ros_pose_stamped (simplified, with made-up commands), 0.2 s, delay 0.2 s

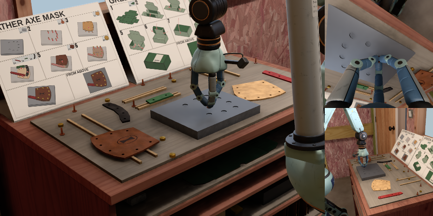R 319 63 70, 0 0 -100, 3 100 0, 1, tips 0 -8 146, 7 4 146, -8 4 146. Base. Camera -636 973 630, 72 -57 -40, -63 -77 -4
pose: {position: {x: 0.3186, y: 0.0630, z: 0.0704}, orientation: {x: 0.017, y: 1.000, z: -0.001, w: 0.001}}
gripper: {position: 0.0006}
thumb: {thumb_x: 0.0000, thumb_y: -0.0078, thumb_z: 0.1463}
index: {index_x: 0.0074, index_y: 0.0043, index_z: 0.1462}
middle: {middle_x: -0.0076, middle_y: 0.0040, middle_z: 0.1462}
base: {forward: 0.0000, left: 0.0000, turn_left: 0.000}

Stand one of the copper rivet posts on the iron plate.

pose: {position: {x: 0.3193, y: 0.0620, z: 0.0594}, orientation: {x: 0.017, y: 1.000, z: -0.001, w: 0.000}}
gripper: {position: 0.0000}
thumb: {thumb_x: 0.0000, thumb_y: -0.0022, thumb_z: 0.1434}
index: {index_x: 0.0003, index_y: 0.0002, index_z: 0.1423}
middle: {middle_x: -0.0002, middle_y: -0.0007, middle_z: 0.1420}
base: {forward: -0.0001, left: 0.0000, turn_left: 0.000}
